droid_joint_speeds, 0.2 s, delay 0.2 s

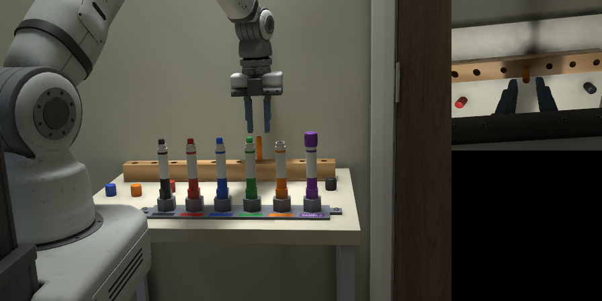R joints 23 40 87 0 53 -23, 617 -240 122, 0 0 -100, -1 -100 0, 27. Torso joints 536. Base. Camera -590 -374 353, 96 17 -23, 16 -99 -5

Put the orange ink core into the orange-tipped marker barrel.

[0.00, 0.04, -0.01, 0.00, -0.02, 0.00, 0.76, 0.000, 0.000, 0.000, 0.00]
